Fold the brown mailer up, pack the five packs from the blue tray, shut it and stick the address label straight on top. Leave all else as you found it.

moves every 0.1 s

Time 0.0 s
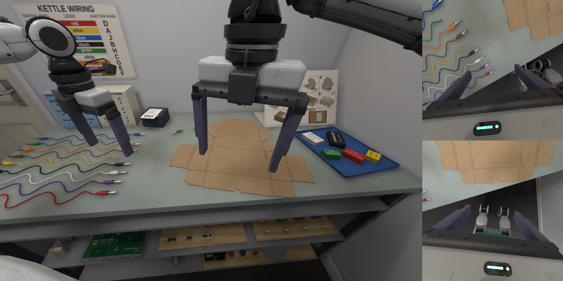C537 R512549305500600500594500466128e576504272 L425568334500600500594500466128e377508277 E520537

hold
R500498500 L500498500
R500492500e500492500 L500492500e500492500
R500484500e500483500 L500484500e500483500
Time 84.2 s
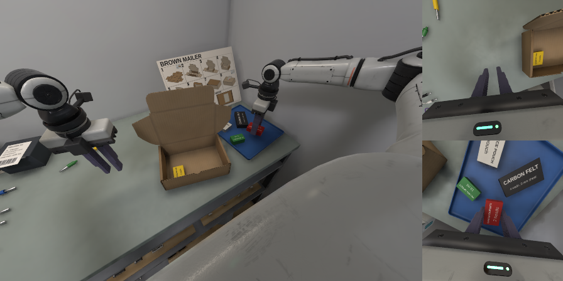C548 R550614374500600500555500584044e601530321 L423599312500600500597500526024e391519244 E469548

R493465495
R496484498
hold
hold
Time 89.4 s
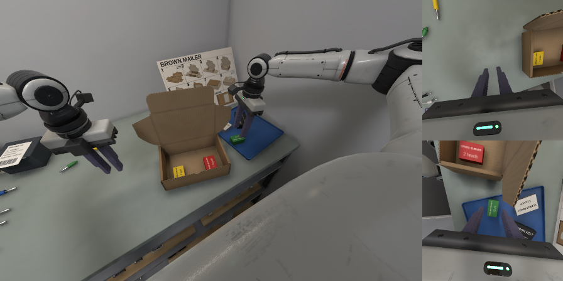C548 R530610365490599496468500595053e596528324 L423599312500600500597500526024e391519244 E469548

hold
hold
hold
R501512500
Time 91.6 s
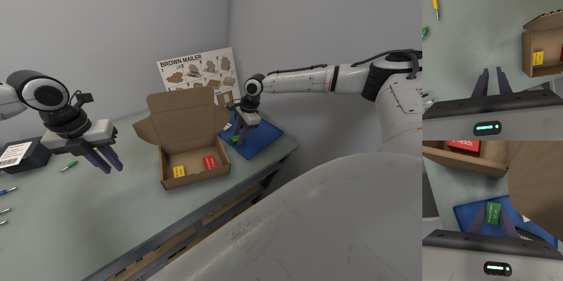C548 R530625365490599497468500595041e594532326 L423599312500600500597500526024e391519244 E469548

R500500500500500500497
hold
R500500500500500500497
hold
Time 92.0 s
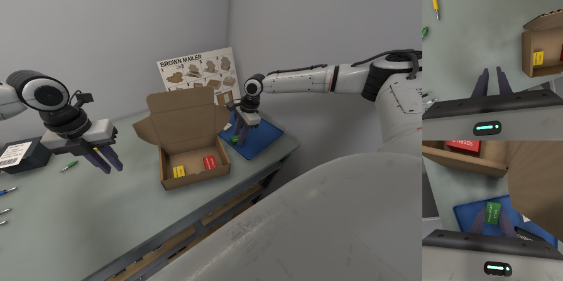C548 R530625365490599497468500595035e594532326 L423599312500600500597500526024e391519244 E469548

R500500500500500500497
hold
R500497500
R500480500
R499462499
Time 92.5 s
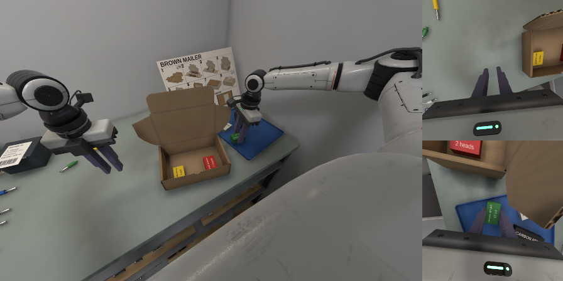C548 R530619365490599497468500595035e595532325 L423599312500600500597500526024e391519244 E469548

R495454496e503485497
R492458494
R494475496
R498492499
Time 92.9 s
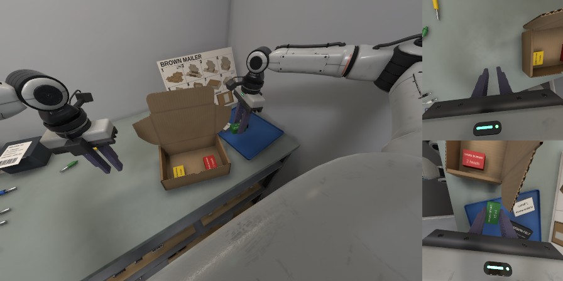C548 R527604364490599497468500595035e596526324 L423599312500600500597500526024e391519245 E469548

hold
hold
R496500492500508499500
R492499483500516500500
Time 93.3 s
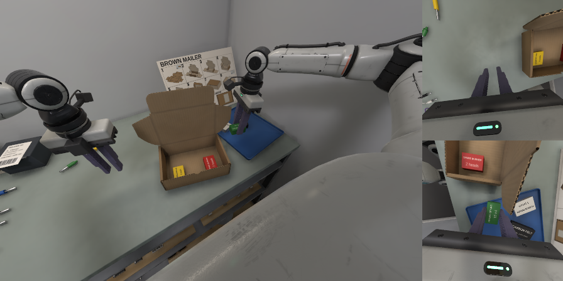C548 R526604361490599498476500597035e596526324 L423599312500600500597500526024e391519244 E469548

R490498480500519500500
R491497481500520500500
R490498481500519500500
R490498481500519500500
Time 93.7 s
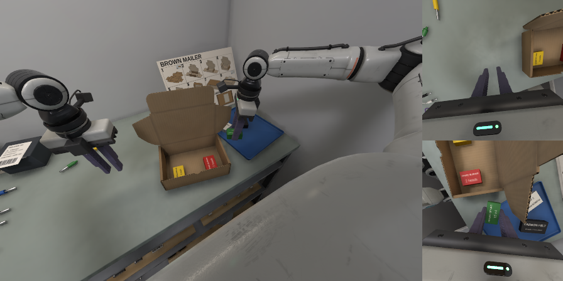C548 R522603353490599501505499600035e597526323 L423599312500600500597500526024e391519244 E469548

R491498481499519500500
R491498481499519500500
R489498481499519500500e497494502
R488497482500519500500e495492503
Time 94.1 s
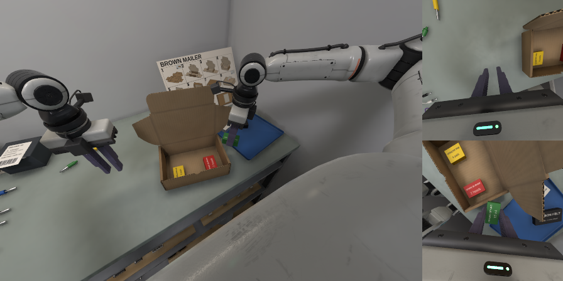C548 R517602345490599504534500594035e596525324 L423599312500600500597500526024e391519244 E469548

R487497484500519500500
R485498485499519500500
R484498486499519500500
R482497488500519501500
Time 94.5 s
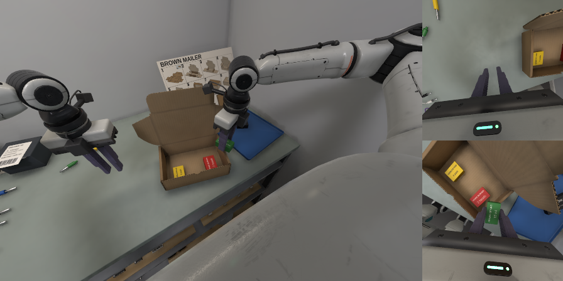C548 R511601338492599506559500581035e591523327 L423599312500600500597500526024e391519244 E469548

R481497489500519501500
R481498490500519500500
R482499490500520500500
R482501491500520500500e477493508
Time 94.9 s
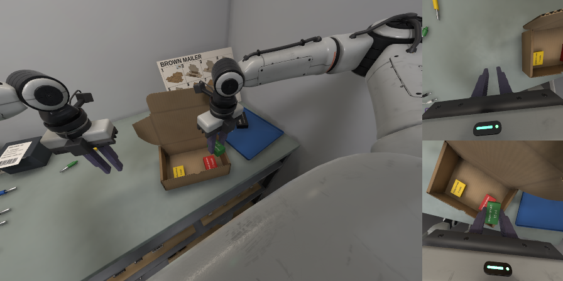C548 R503601334494599509580500560035e582520331 L423599312500600500597500526024e391519244 E469548

R485507492500519501500e478494506
R489514494500519501500e482502506
R495519497499519500500e487506505
R498521500499517500500
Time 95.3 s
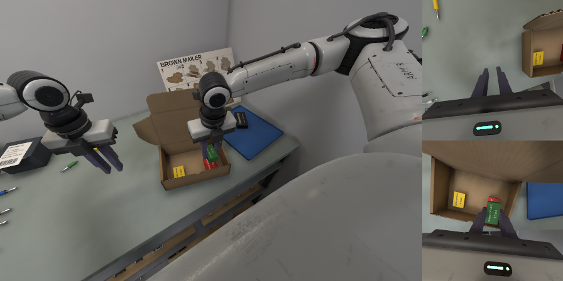C548 R499607332497599510594500534035e573520333 L423600312500600500597500526024e391519245 E469548

R500526500500511501500
R500530500
R501524499
R500514500500500500509
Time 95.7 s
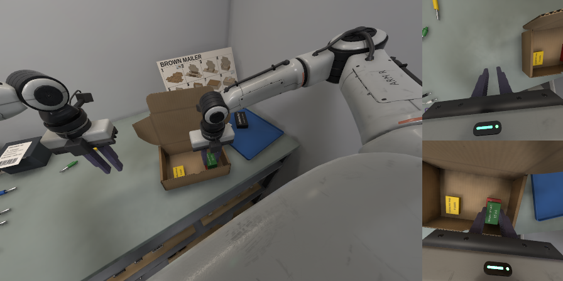C548 R499618332497599510596500528035e571525335 L423599312500600500597500526024e391519244 E469548

R500506500
hold
hold
hold
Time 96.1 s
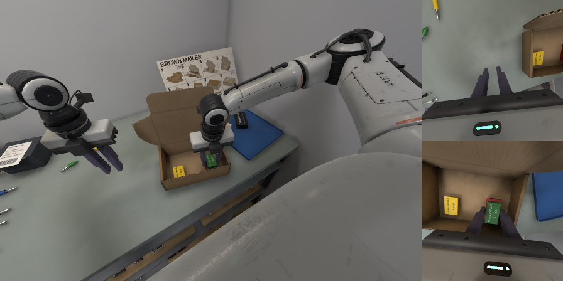C548 R499619332497599510596500528044e571526335 L423599312500600500597500526024e391519244 E469548

hold
R500496500500499500500
R500478500500494499500
R502460501499489499500
